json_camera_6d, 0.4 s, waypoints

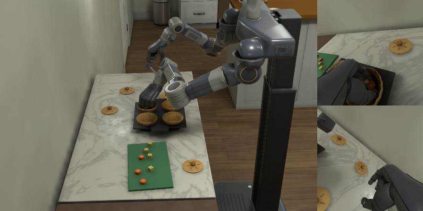R -17 -225 2155, 3 87 50, -100 3 2, 21, tips 15 21 125, 16 72 125, 6 43 74, -10 40 66, -21 39 60. L -67 9 1991, -13 77 62, 68 -39 63, 9, tips 15 -30 124, 15 -65 125, 7 -44 65, -10 -42 58, -22 -41 52. Base. Camera 1021, -3 -87 -49
{"right": {"position": [-0.017, -0.225, 2.155], "rotation": [-0.001, 0.497, -0.868, -1.000, 0.025, 0.016], "gripper": 0.021, "thumb": [0.015, 0.021, 0.125], "index": [0.016, 0.072, 0.125], "middle": [0.006, 0.043, 0.074], "ring": [-0.010, 0.040, 0.066], "little": [-0.021, 0.039, 0.060]}, "left": {"position": [-0.067, 0.009, 1.991], "rotation": [-0.725, -0.501, 0.473, 0.676, -0.386, 0.628], "gripper": 0.009, "thumb": [0.015, -0.030, 0.124], "index": [0.015, -0.065, 0.125], "middle": [0.007, -0.044, 0.065], "ring": [-0.010, -0.042, 0.058], "little": [-0.022, -0.041, 0.052]}, "base": [0.000, 0.000, 0.000]}

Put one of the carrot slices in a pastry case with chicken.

{"right": {"position": [-0.017, -0.225, 2.155], "rotation": [-0.001, 0.498, -0.867, -1.000, 0.025, 0.016], "gripper": 0.021, "thumb": [0.015, 0.021, 0.125], "index": [0.015, 0.072, 0.125], "middle": [0.006, 0.043, 0.075], "ring": [-0.010, 0.040, 0.066], "little": [-0.021, 0.040, 0.060]}, "left": {"position": [-0.064, -0.009, 1.973], "rotation": [-0.725, -0.501, 0.473, 0.676, -0.386, 0.628], "gripper": 0.012, "thumb": [0.015, -0.027, 0.124], "index": [0.015, -0.067, 0.125], "middle": [0.007, -0.044, 0.067], "ring": [-0.010, -0.042, 0.059], "little": [-0.021, -0.041, 0.052]}, "base": [0.000, 0.000, 0.000]}
